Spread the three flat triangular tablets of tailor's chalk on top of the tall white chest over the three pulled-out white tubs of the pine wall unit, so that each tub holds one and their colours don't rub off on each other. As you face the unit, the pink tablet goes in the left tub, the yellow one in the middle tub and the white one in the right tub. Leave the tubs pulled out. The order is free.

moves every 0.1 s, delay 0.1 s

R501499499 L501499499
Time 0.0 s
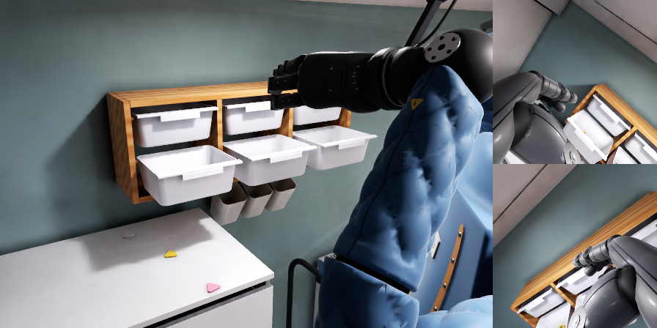C518 R598513500404517477476494597096t517487622i529606624m506607625r482607621e679572518 L525513391509528596600502490096t517513622i529394624m506393625r482393621e519566309

Rm500498500
Rm500481499r501490501
R502499498m500456486r504458495 L502499498
Ri500499500m500445464r505437468
Rm500460458r503450449
Rm500483470r501479455
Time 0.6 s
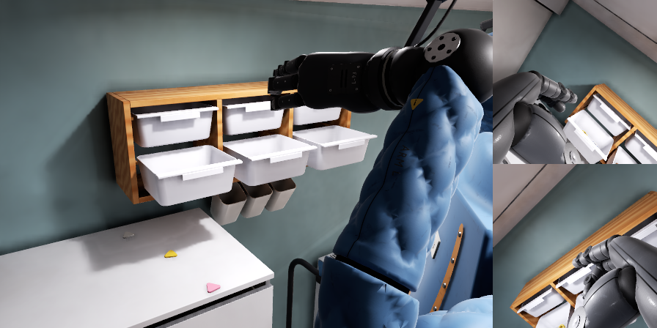C518 R598513500404517477476494597075t517487622i529605624m506553599r487550602e679572518 L525513391509528596600502490096t517513622i529394624m506393625r482393621e519566309

hold
Rm500499494r500500492
Rm500500495
R501498498m500500497r500500499
R498499496499498500500
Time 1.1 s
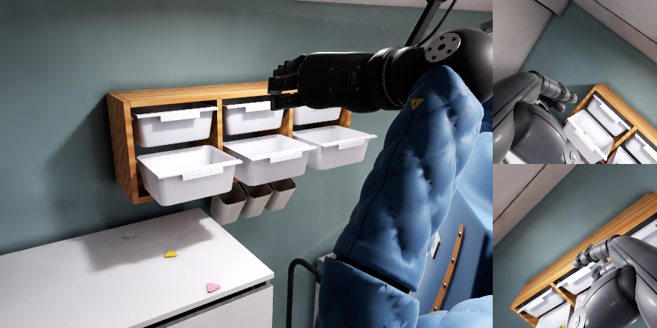C518 R598513500404517477476494597071t517487622i529605624m506544576r487540567e679572518 L525513391509528596600502490096t517513622i529394624m506393625r482393621e519566309

R493500493496495500500
R488501489494492500500e497495502
R484502484491489499500e496492503
R480503479487486498500e493490506
R477503475484484498500e490490509
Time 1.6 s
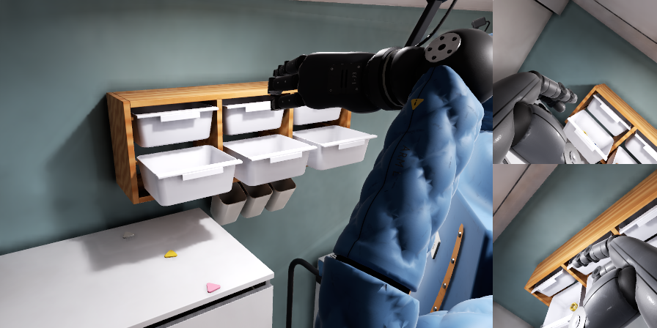C518 R590514493410514459460508591071t517487622i529605624m506544575r487540567e677569520 L525513391509528596600502490096t517513622i529394624m506393625r482393621e519566309

R476504472480482497500e488489509
R475505468475480495500e488488509
R476505465471479493500e486488510
R477505464466479490500e483489513
R477503464461480487500e479488513
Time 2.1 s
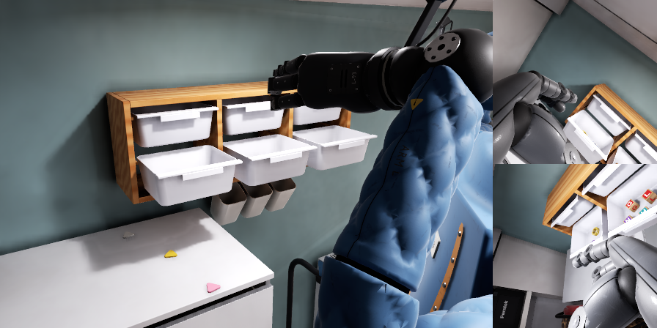C518 R577517474432493427435553554071t517487622i529605624m506544575r487540567e669562526 L525513391509528596600502490096t517513622i529394624m506393625r482393621e519566309

R478502465457481484500e477488512
R478501468453482480500e476490512
R476500473449483475500
R473501480446486470500
R469504486444489466500
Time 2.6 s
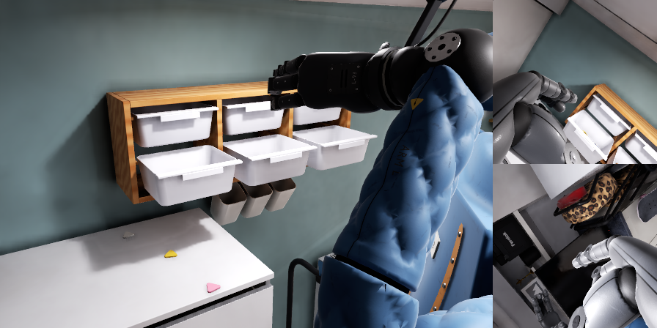C518 R563516459443450435465587465071t517487622i529605624m506544575r487540567e655557533 L525513391509528596600502491096t517513622i529394624m506393625r482393621e519566309

R464509492444491462500
R459515497445494460500
R456520501447498460500
R454525504450501462500
R454528507454503466500
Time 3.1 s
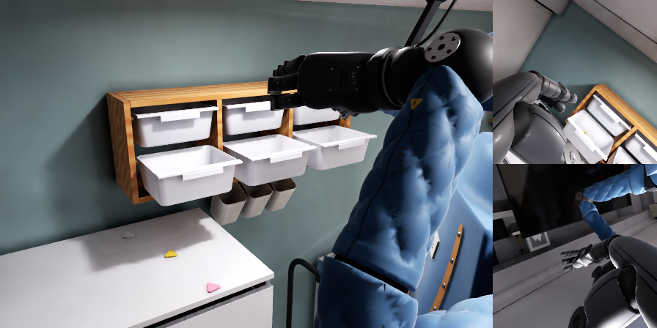C518 R538526460409462481514515402071t517487622i529605624m506544575r487540567e636559538 L525513391508528596600502491096t517513622i529394624m506393625r482393621e519566309

R455529509459506471500
R457529510462508475500
R461531510463509477500
R464535511464511478500
R468540511465512479500e470529492
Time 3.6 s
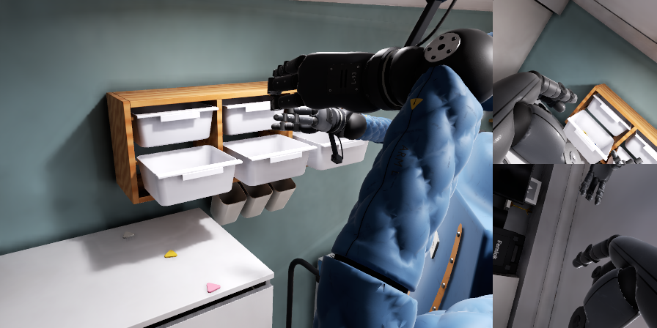C518 R515544465400504505493446416071t517487622i529605624m506544575r487540567e619570538 L525513391508528596600502491096t517513622i529394624m506393625r482393621e519566309

R473545510466513479500e474531490
R478549508468513480500e477534487
R483551507469514481500
R488553505471515481500
R493554503473515481500
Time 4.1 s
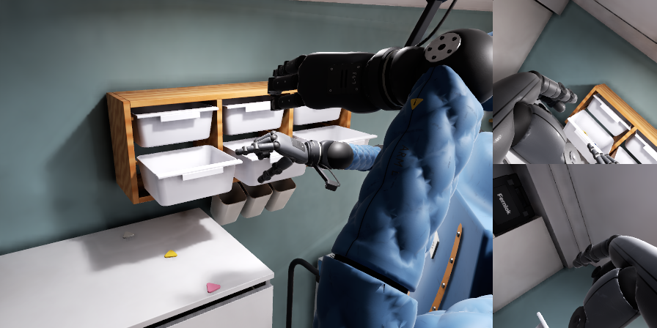C518 R502577471416553511446420474071t517487622i529605624m506544575r487540567e604591530 L525513390508528596600502491096t517513622i529394624m506393625r482393621e519566309

R498553501474515482500
R503550499477515484500
R506548498480514485500
R509544497482513485500
R511539496484512487500
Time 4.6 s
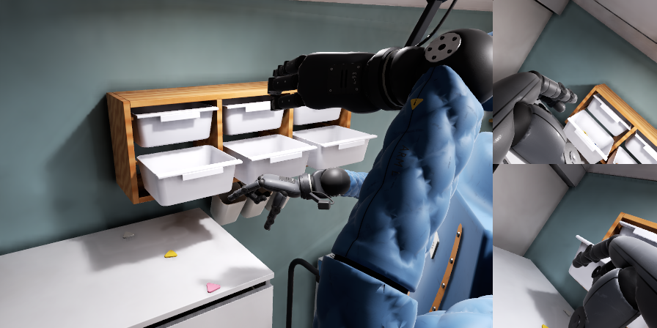C518 R503606470439580502423441524071t517487622i529605624m506544575r487540567e602607520 L525513390509528596600502490096t517513622i529394624m506393625r482393621e519566309

R511534495487511488500
R511529495490510490500
R510523496492509492500
R509518497493507493500
R507512497495504495500
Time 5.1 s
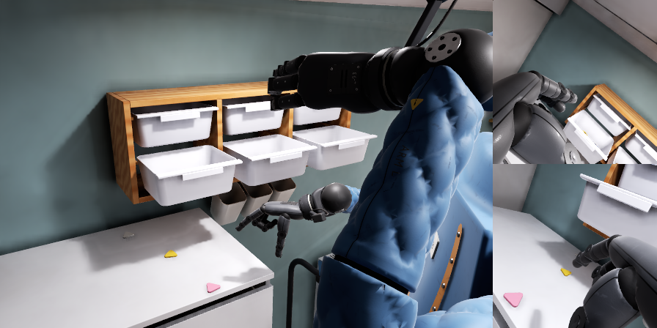C518 R509622468455589495421462548071t517487622i529605624m506544575r487540567e602616513 L525513390509528596600502490096t517513622i529394624m506393625r482393621e519566309

R505507498497502497500
R503502499
hold
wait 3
R502497500
R503497500
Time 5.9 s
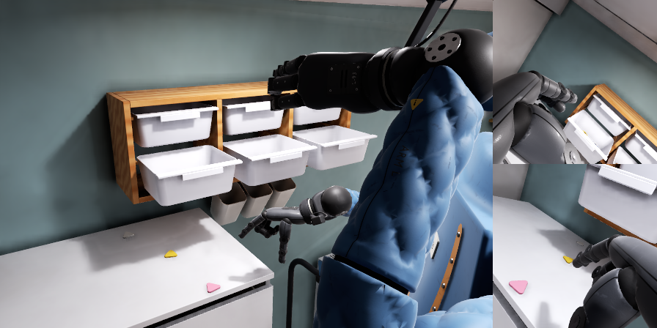C518 R510624467457590493420466550071t517487622i529605624m506544575r487540567e602617512 L525513390509528596600502490096t517513622i529394624m506393625r482393621e519566309

hold
hold
R496502499500499499500t500501500i500497501
R490505499500497497500t500506502i499488502
R485507499500494496500t500512502i499484499
